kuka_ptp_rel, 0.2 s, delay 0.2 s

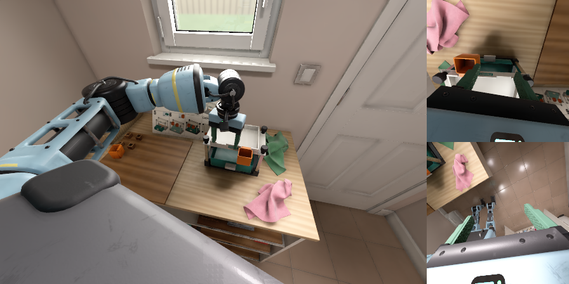R joints 149 59 -88 112 -55 113 -118, 350 -288 458, 1 1 -100, 0 -100 -1, 110. L joints 109 36 -86 95 -89 95 63, 507 174 215, -3 0 -100, -6 100 0, 74. Torso joints 462. Base. Head 27 44. Camera 151 38 583, 64 33 -70, 46 -89 0

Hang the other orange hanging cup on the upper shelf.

R: PTP_REL {A1 0.35, A2 -0.06, A3 0.18, A4 -0.14, A5 0.18, A6 0.23, A7 0.07}
L: PTP_REL {A1 1.10, A2 7.45, A3 -1.47, A4 3.70, A5 0.38, A6 -1.06, A7 -9.09}
SET_torso({t1 -1.5})
